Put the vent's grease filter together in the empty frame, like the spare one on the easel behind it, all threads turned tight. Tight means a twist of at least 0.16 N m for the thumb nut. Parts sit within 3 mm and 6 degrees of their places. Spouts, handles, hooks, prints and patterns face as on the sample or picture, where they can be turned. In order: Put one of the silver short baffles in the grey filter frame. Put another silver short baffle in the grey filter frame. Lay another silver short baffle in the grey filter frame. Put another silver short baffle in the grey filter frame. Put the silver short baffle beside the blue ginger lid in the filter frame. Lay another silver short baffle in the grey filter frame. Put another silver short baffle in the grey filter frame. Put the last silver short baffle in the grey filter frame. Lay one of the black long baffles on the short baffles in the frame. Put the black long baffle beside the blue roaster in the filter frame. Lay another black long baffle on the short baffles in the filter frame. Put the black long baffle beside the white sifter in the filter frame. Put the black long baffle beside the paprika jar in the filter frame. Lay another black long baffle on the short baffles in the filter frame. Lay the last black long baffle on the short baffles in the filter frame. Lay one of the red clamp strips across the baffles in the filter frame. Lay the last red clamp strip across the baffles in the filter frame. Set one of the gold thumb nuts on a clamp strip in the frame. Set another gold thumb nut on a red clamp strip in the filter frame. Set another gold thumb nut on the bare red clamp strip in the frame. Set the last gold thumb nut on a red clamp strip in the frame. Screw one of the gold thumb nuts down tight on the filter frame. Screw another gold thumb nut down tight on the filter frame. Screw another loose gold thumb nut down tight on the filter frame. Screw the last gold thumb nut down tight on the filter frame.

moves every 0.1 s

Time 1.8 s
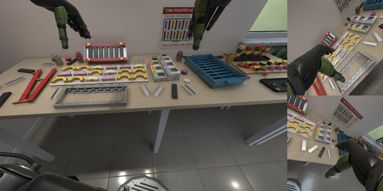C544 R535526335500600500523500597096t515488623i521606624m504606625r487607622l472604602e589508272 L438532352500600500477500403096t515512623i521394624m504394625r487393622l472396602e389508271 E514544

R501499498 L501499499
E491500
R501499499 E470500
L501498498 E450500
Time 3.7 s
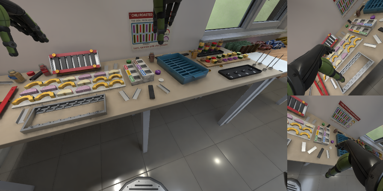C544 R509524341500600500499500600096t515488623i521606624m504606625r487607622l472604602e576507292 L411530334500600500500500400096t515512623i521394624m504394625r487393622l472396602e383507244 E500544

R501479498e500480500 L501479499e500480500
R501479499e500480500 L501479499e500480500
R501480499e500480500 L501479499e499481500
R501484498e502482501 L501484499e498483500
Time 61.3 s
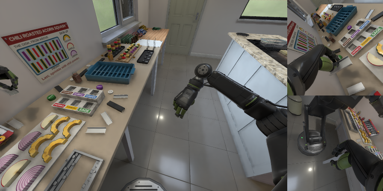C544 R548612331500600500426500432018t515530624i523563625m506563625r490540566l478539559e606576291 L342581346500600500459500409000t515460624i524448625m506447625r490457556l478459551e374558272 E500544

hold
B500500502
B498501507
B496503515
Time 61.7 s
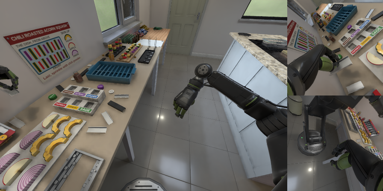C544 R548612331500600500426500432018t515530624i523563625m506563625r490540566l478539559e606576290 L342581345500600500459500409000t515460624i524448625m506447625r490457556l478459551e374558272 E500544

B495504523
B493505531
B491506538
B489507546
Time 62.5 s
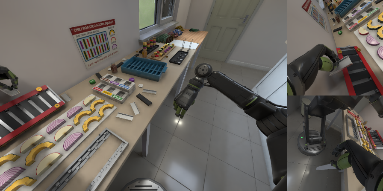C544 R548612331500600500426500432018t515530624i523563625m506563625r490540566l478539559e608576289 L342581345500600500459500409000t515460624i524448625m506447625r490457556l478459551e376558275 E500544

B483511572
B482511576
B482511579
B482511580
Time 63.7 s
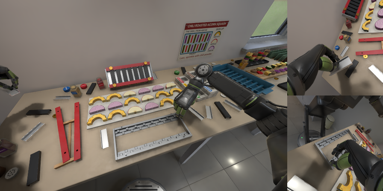C544 R548612331500600500426500432018t515530624i523563625m506563625r490540566l478539559e608576289 L342581346500600500459500409000t515460624i524448625m506447625r490457556l478459551e376558276 E500544

B485509563
B487508558
B488508552
B489507545
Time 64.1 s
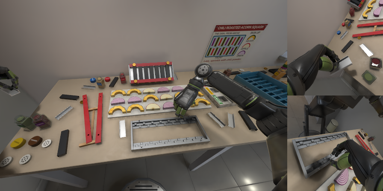C544 R548612331500600500426500432018t515530624i523563625m506563625r490540566l478539559e607576290 L342580346500600500459500409000t515460624i524448625m506447625r490457556l478459551e375558275 E500544

B491506538
B493504532
B495503524
B496503516
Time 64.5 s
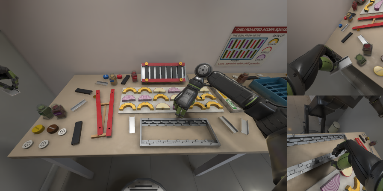C544 R548612331500600500426500432018t515530624i523563625m506563625r490540566l478539559e606576291 L342581346500600500459500409000t515460624i524448625m506447625r490457556l478459551e375558273 E500544

B498502508
hold
hold
hold
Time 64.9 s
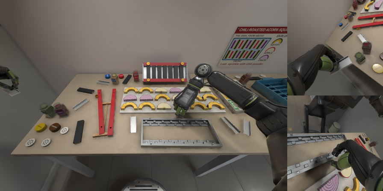C544 R548612331500600500426500432018t515530624i523563625m506563625r490540566l478539559e606576291 L342581346500600500459500409000t515460624i524448625m506447625r490457556l478459551e374558272 E500544

hold
hold
R499498498 L503498498
R490494498500503500500 L512494496500502500500
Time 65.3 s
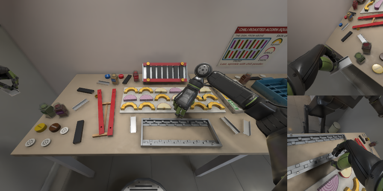C544 R547612331500600500426500433018t515530624i523563625m506563625r490540566l478539559e606576291 L343580345500600500458500409000t515460624i524448625m506447625r490457556l478459551e374558271 E500544

R477489498500507500500 L524489494500504500500
R460489496500511500500 L540488490500507500500
R445491495501515500500 L555490487500510500500
R439494495501517500500e478502516 L561493485500511499500
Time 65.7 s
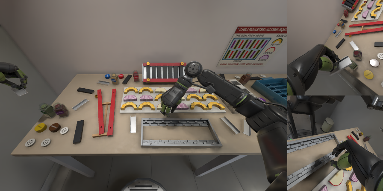C544 R527608330500600500415500448018t515530624i523563625m506563625r490540566l478539559e600577296 L362576341499600500448499415000t515460624i524448625m506447625r490457556l478459551e370563263 E500544

R438496495500518500500e475501517 L563494485500511499500
R438499495500518500500e472502517 L562495485500510499500
R437502494501518501500e469502517 L564497485500511499500
R440505495501517501500 L563502486500511499500i497507497m499505498
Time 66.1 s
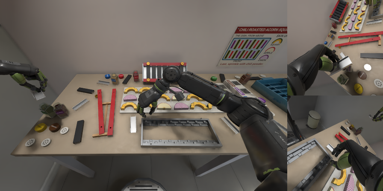C544 R499608327501600500404500472018t515530624i523563625m506563625r490540566l478539559e588577303 L389576335499600500435499424000t515460624i524448625m506447625r490457556l478459551e368565255 E500544

R444508495501516501500 L561506486500511498500e499501496
R452511496501514501500 L560513486501510498500
R464514496501511500500 L557521486501510499500
R479515497501507500500 L554529487500509499500
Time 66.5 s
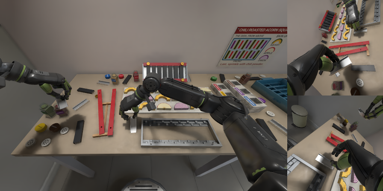C544 R480614326501600500400501490018t515530624i523563625m506563625r490540566l478539559e575579308 L414584329499600500424500435000t514460624i523447625m506447625r490457556l478459551e368566253 E500544

R493513499 L548536489500508499500
R500508500 L541543491500507500500
R501503499 L532546492500506500500
L521543494
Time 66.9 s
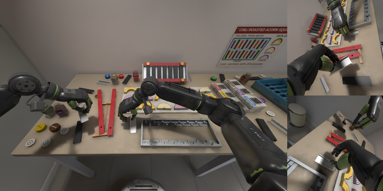C544 R479617326500600500400500492018t515530624i523563625m506563625r490540566l478539559e573581308 L430604326499600499418499443000t514460624i523447625m506447625r490457556l478459551e368572254 E500544

L512535496501502499500
L506526497
L503517498
L501508499
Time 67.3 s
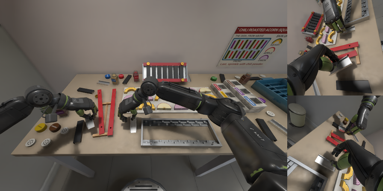C544 R479617326500600500400500492018t515530624i523563625m506563625r490540566l478539559e573582308 L432614325500600500417500444000t514460624i523447625m506447625r490457556l478459551e369575253 E500544

hold
hold
Lt500488495m500506497
hold
hold
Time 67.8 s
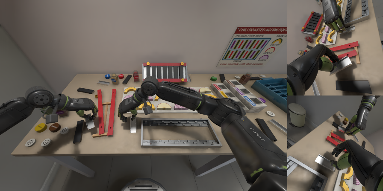C544 R479617326500600500400500492018t515530624i523563625m506563625r490540566l478539559e573582308 L432615326500600500417500444000t514460624i523448625m506447625r490457556l478459551e369575252 E500544

hold
L500498499
hold
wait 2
R501501499
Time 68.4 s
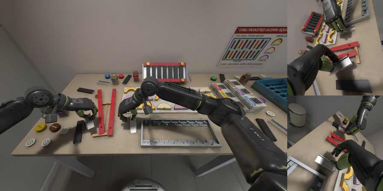C544 R479617326500600500400500492018t515530624i523563625m506563625r490540566l478539559e573582308 L432614326500600500417500444000t514460624i523448625m506447625r490457556l478459551e369575252 E500544

R502503499
R502504499
R502504499
R502505499
